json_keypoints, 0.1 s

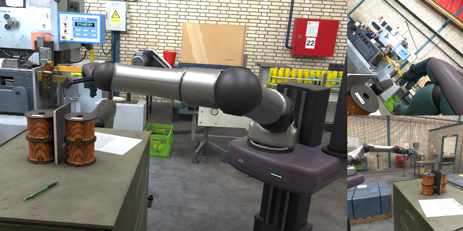R 417 -457 1358, -31 -63 -72, -11 -72 68, 32, tips 15 23 124, 23 71 126, 6 70 125, -10 40 67, -22 39 59. Camera 932 505 1564, -65 -71 -26, -74 67 6
{"arm": {"points": [453.4, -381.4, 1443.8, 419.6, -437.7, 1340.1, 413.7, -475.4, 1375.5], "thumb": [15.1, 23.5, 124.4], "index": [23.3, 70.5, 125.9], "middle": [6.0, 70.5, 125.4], "ring": [-9.7, 40.2, 66.6], "little": [-21.7, 38.8, 59.0]}}

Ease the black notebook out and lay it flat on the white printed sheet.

{"arm": {"points": [458.9, -425.0, 1436.9, 418.0, -472.8, 1331.3, 422.1, -515.4, 1362.2], "thumb": [15.2, 22.9, 124.6], "index": [23.3, 70.7, 125.9], "middle": [6.0, 70.7, 125.4], "ring": [-9.8, 40.7, 66.2], "little": [-21.4, 38.8, 59.0]}}
